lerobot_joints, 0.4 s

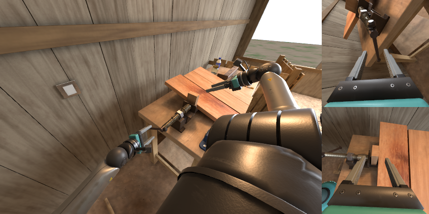R joints -39 48 82 82 -89 81 -50, 219 -638 269, 79 -1 -62, -1 -100 1, 60. L joints 38 3 -79 83 -140 24 -65, 347 -285 99, 23 -87 -43, -54 26 -80, 50. Torso joints 390. Camera 68 -62 569, 52 -56 -64, -73 -68 0
{"right_j1.pos": -39.0, "right_j2.pos": 48.4, "right_j3.pos": 81.8, "right_j4.pos": 82.2, "right_j5.pos": -88.5, "right_j6.pos": 80.9, "right_j7.pos": -49.5, "right_grip.pos": 75, "left_j1.pos": 38.4, "left_j2.pos": 3.2, "left_j3.pos": -78.5, "left_j4.pos": 82.6, "left_j5.pos": -139.8, "left_j6.pos": 24.4, "left_j7.pos": -65.2, "left_grip.pos": 63, "t1.pos": 389.6}

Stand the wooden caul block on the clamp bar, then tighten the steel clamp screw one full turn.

{"right_j1.pos": -39.0, "right_j2.pos": 48.4, "right_j3.pos": 81.8, "right_j4.pos": 82.2, "right_j5.pos": -88.6, "right_j6.pos": 80.8, "right_j7.pos": -49.5, "right_grip.pos": 75, "left_j1.pos": 37.3, "left_j2.pos": 8.1, "left_j3.pos": -77.1, "left_j4.pos": 90.3, "left_j5.pos": -141.0, "left_j6.pos": 27.2, "left_j7.pos": -63.9, "left_grip.pos": 63, "t1.pos": 389.6}
